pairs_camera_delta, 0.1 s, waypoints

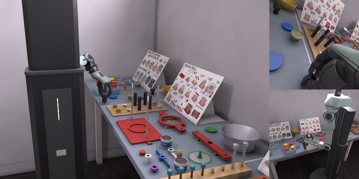R -199 35 1729, -2 96 29, 92 13 -37, 17, tips 20 37 148, 31 73 150, 8 73 150, -13 48 75. Base. Camera 600, 2 -96 -29

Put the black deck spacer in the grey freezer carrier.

position x=+4 y=-43 z=-21 rotation rx=+0.2 ry=-10.9 rz=-3.3 grip=-14 thumb thumb_x=+2 thumb_y=+11 thumb_z=-3 index index_x=-1 index_y=-7 index_z=-2 middle middle_x=+0 middle_y=-5 middle_z=-2 ring ring_x=+0 ring_y=+1 ring_z=-4 | base forward=+0 left=+0 turn_left=+0.0
